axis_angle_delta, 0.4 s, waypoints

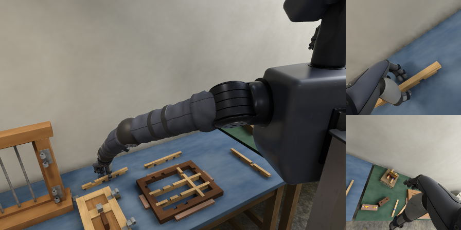R 461 -311 1485, 0 0 -100, 100 0 0, 96, tips 15 -12 123, 21 106 124, 4 106 125, -13 107 122, -28 104 102. L 514 662 910, 0 -1 -100, -88 -48 1, 31, tips 15 -24 124, 24 -70 126, 7 -70 126, -10 -40 66, -21 -39 60. Base. Camera -445 432 1653, 90 -10 -41, -13 -99 -4

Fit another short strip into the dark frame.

right position: 0.0 0.0 0.0; thumb: 0.0 0.0 0.0
left position: 0.0 0.0 0.0; rotation: 0.64 -0.77 -0.01 0.2; gripper: 2.1; thumb: 0.0 -0.3 0.1; index: 0.0 0.6 0.0; middle: 0.0 0.6 0.0; ring: 0.0 0.0 -0.1; little: 0.0 0.0 0.0
base: 0.0 0.0 0.0
